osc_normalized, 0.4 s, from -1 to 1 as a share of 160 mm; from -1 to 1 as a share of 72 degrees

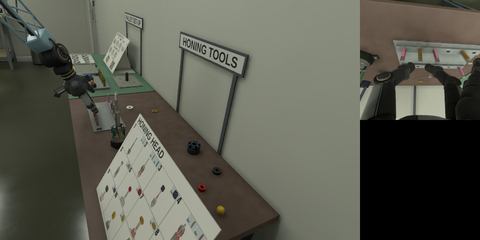R 694 1 97, 40 -21 -89, 56 83 5, 24, tips 0 -25 176, 30 125 157, 0 22 178, -30 125 157. Camera 15 -759 580, 80 36 -48, 45 -89 9

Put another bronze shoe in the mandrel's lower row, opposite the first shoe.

[0.019, 0.023, -0.020, 0.000, -0.001, -0.007, 0.69, 0.000, 0.000, 0.000, 0.000, 0.000, 0.000, 0.000, 0.000, 0.000, 0.000, 0.000, 0.000]
